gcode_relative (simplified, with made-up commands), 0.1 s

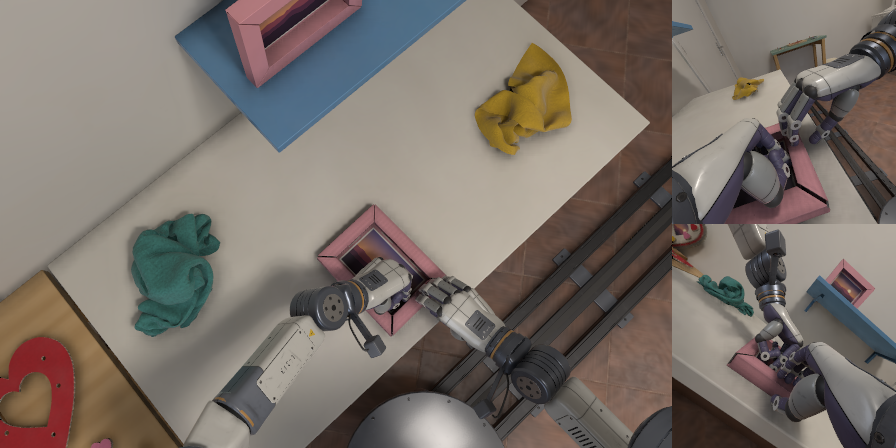R 350 -220 811, 55 6 -84, 83 9 55, 24, tips 15 27 125, 21 66 125, 4 67 126, -12 67 122, -27 69 109. L 392 -198 794, -36 -19 -91, -9 98 -16, 0, tips 21 -44 80, 17 -47 124, 6 -44 74, -10 -40 66, -23 -39 60. Base. Camera 390 -26 1816, 18 -16 -97, -67 -75 0

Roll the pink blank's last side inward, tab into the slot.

T1 G91 G1 X0.0 Y0.0 Z0.0 A0.0 B0.0 C0.0 S23.3
